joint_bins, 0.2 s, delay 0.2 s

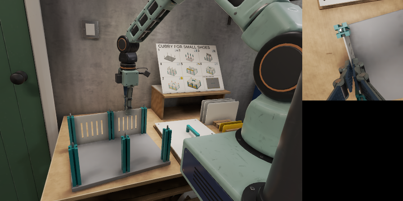R joints -3 48 23 88 -22 48 118, 562 175 146, 0 1 -100, -99 -10 0, 3. Torso joints 403. Base. Camera -166 328 453, 89 -32 -33, -32 -95 4

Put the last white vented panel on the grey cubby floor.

128 128 128 128 128 128 128 33 128 128 128 128
